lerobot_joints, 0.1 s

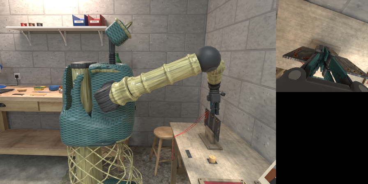R joints 116 13 61 93 -71 -66 -109, 764 101 913, 12 1 -99, 1 -100 -1, 3. Torso joints 544. Base. Camera 271 -1118 1326, -5 98 -22, 100 5 0
{"j1.pos": 116.1, "j2.pos": 13.3, "j3.pos": 61.5, "j4.pos": 93.2, "j5.pos": -70.9, "j6.pos": -65.8, "j7.pos": -109.4, "grip.pos": 3, "t1.pos": 544.4, "forward.pos": 0.0, "left.pos": 0.0, "turn_left.pos": 0.0}

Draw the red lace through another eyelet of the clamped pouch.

{"j1.pos": 116.2, "j2.pos": 13.3, "j3.pos": 61.4, "j4.pos": 93.3, "j5.pos": -71.0, "j6.pos": -65.8, "j7.pos": -109.3, "grip.pos": 0, "t1.pos": 544.4, "forward.pos": 0.1, "left.pos": 0.0, "turn_left.pos": 0.0}
